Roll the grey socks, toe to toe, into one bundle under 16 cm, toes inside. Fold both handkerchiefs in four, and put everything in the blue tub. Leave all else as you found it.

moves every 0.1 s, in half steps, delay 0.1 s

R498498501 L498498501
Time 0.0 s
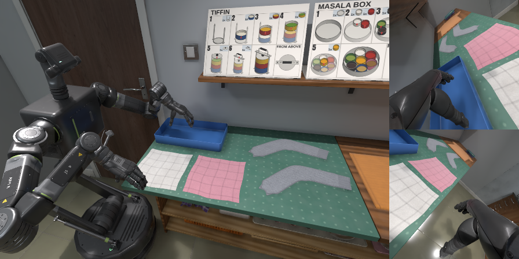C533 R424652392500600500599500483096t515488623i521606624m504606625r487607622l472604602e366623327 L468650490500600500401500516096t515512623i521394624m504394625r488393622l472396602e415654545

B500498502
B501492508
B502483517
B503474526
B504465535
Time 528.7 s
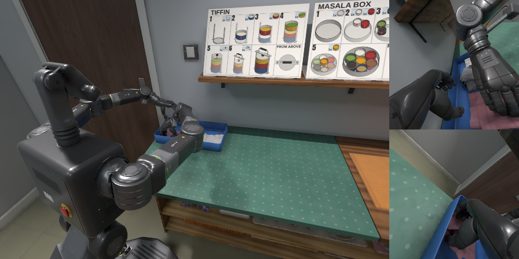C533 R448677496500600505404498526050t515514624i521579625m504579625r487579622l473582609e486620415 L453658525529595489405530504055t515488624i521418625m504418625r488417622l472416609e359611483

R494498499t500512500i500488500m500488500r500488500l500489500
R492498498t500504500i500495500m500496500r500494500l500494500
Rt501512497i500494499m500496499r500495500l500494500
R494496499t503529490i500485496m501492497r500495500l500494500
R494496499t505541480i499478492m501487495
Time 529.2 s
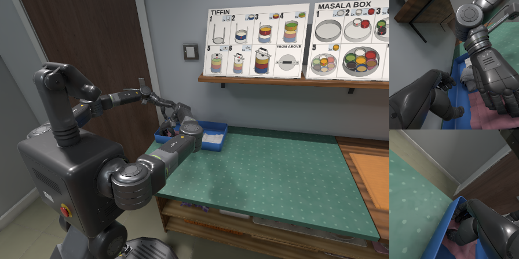C533 R446677497500600505404498526021t516531623i521566625m504567625r487566622l473569610e485620416 L453658525529595489405530504055t515488624i521418625m504418625r488417622l472416609e359611483

R493496500t504532483i499481493m500488496r500496500l500496500
R494498499t503519490i499486495m500493498r500496500l500496500
R494498499t502513495i500489497m500496500l500496500
R493498497t501508497i500490497r500496500l500496500
R493496497t500503500i500492499m500498501r500496500l500496500
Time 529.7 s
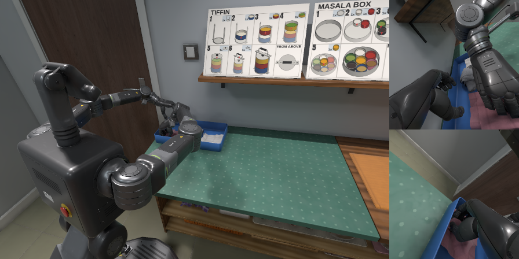C533 R445677497500600505404498527000t517546619i520560624m504559623r487560622l473561609e484620416 L453658525529595489405530504055t515488624i521418625m504418625r488417622l472416609e359611483

Rt500499501i500494499
Rt499497502i500496499r500497500l500498500
R501498497t499497502i500497499m500499500l500498500
Rt499496502i500499500
Rt500496501r500499500l500498500
Rt500497501r500498500
Rm500500501
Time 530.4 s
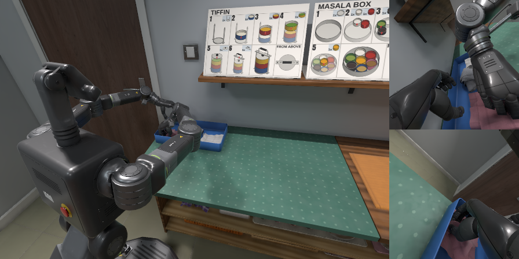C533 R444677497500600505404498526003t515539623i521557625m504557624r487555622l472556610e484620416 L453658525529595489405530504055t515488624i521418625m504418625r488417622l472416609e359611483

Rt500491501i500506501m500507501r501509500l500506499
Rr501509499
Rr500509500l500507500
Rl500506500
hold
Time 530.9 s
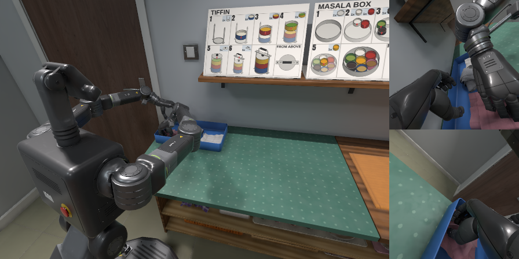C533 R444677497500600505404498526018t515530624i521563626m504564625r488562621l473562609e484620416 L453658525529595489405530504055t515488624i521418625m504418625r488417622l472416609e359611483

Rr500501500l500503500
hold
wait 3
R496498498499500498500
R493498500497502499500
R493498500
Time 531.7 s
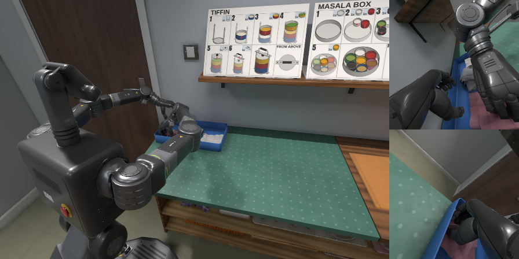C533 R444677497500600505404498527019t515529624i521563626m504564625r487564622l473566609e483620417 L453658525529595489405530504055t515488624i521418625m504418625r488417622l472416609e359611483

hold
hold
R499500498500502500500
R497502499
R496504498500502500500
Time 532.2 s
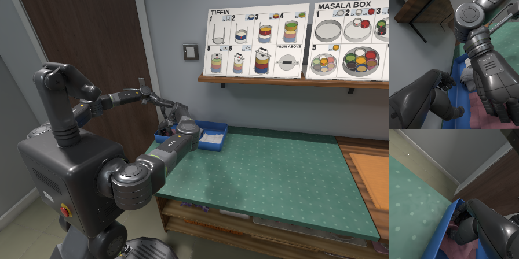C533 R443677498500600504404499528019t515529624i521563626m504564625r487564622l473566609e482620417 L453658525529595489405530504055t515488624i521418625m504418625r488417622l472416609e359611483

R498506497
hold
R501500497
hold
Ri501501500
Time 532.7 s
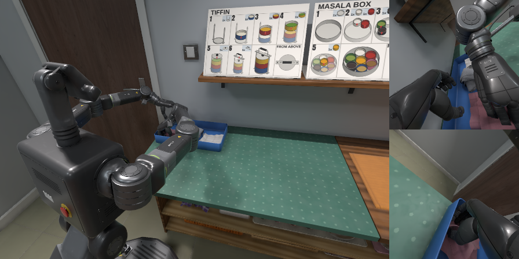C533 R443678498500600504404499529019t515529624i521563626m504564625r487564622l473566609e481621417 L453658525529595489405530504055t515488624i521418625m504418625r488417622l472416609e359611483

Rt499500501
R501500497499500503500
R501500497501500504500t499501501
R502502496
hold
R501504497501500502500i499500500
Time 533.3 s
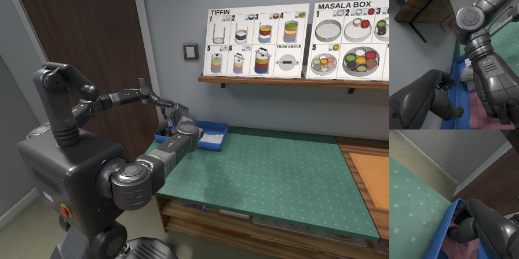C533 R443678498499600504404498529019t515530625i522564626m504564625r487564622l473566609e481621417 L453658525529595489405530504055t515488624i521418625m504418625r488417622l472416609e359611483

Rt500499499
hold
Rt499498499i500501500m500501500r500501500l500501500
R501502494499500498500t499491500i500507500m500507500r500507500l500507500
Rt499485500i500511500m500512500r500512500l500512500
